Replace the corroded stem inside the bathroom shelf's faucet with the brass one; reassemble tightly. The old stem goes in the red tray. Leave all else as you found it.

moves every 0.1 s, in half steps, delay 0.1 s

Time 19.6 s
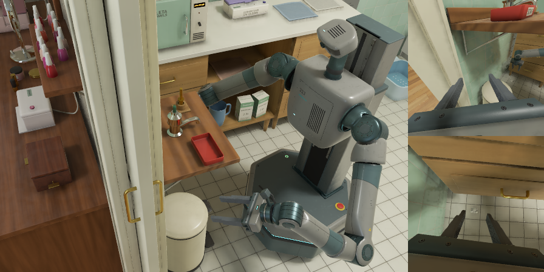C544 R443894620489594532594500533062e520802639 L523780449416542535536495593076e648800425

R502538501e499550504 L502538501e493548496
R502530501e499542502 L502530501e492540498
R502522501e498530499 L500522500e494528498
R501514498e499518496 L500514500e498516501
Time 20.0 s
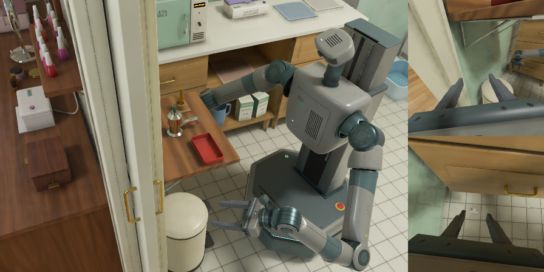C544 R443900620489594532594500533062e520810640 L523787449416542535536495593076e648808424

hold
hold
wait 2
R500502500 L502504501
R500512500e499514496 L502512501e499514502
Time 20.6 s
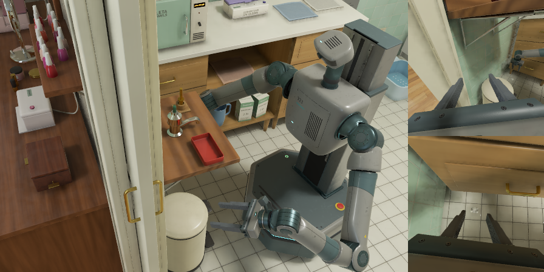C544 R443902620489594532594500533062e520812640 L523788449416542535536495593076e648810424

R500526500e499528498 L502526501e498530499
R502542501e500546500 L502542501e498546499
R502552501e499554496 L502554501e499556502
R502560501e500558492 L502562501e503560505
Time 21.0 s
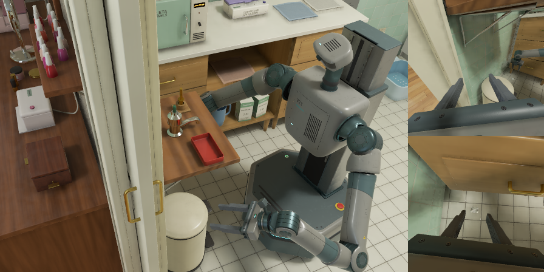C544 R443906620489594532594500533062e520816640 L523792449416542535536495593076e648814424

R500562500e501558490 L502562501e503558505
R500558500e500556492 L500558500e501556502
R500552500e499554496 L502554501e500554500
R500550500e499554498 L502552501e500554500
